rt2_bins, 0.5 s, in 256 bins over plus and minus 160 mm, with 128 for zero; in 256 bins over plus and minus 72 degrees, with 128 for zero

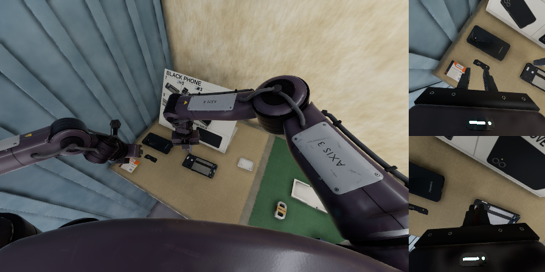R 471 117 908, 0 -1 -100, 14 -99 1, 10. L 404 321 970, 45 4 -89, 9 -100 0, 30. Base. Head 5 54. Camera 128 10 1505, 58 5 -81, 9 -100 0

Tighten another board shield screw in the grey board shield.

0 128 129 128 128 128 233 255 128 128 128 128 128 128 186 128 128 128 128 128
